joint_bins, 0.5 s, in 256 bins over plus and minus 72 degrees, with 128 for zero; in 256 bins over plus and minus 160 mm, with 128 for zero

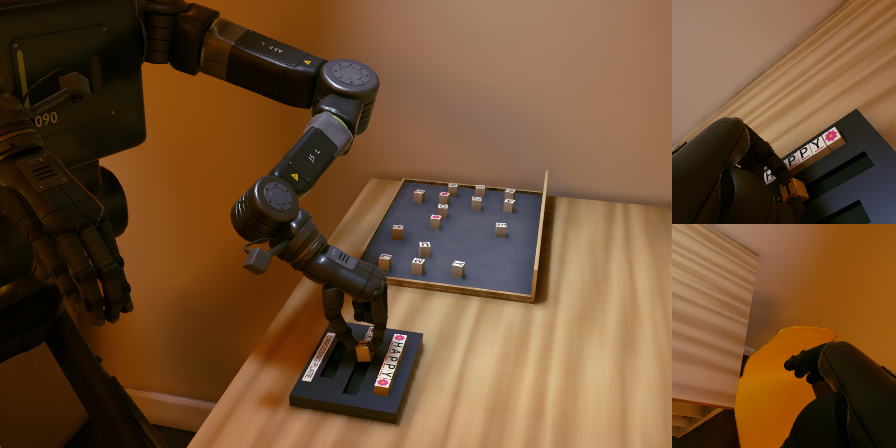R joints 81 68 -66 131 -116 86 -119, 413 -252 244, 0 0 -100, 100 0 0, 96, tips 15 -12 123, 21 106 124, 4 106 125, -13 107 122, -28 104 102. L joints 74 23 -99 99 25 -89 107, 523 90 44, 17 8 -98, -91 -37 -19, 6, tips 15 -30 124, 16 -57 125, 6 -45 63, -11 -43 56, -22 -42 51. Torso joints 307. Base. Camera 1027 -663 619, -54 74 -41, 81 59 0

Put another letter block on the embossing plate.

128 128 128 128 128 128 128 255 128 128 128 128 128 128 128 128 128 128 128 128 128 128 128 127 129 131 125 136 132 123 0 128 128 128 128 128 128 128 128 128 128 128 128 128 128 128 128 128 128 128
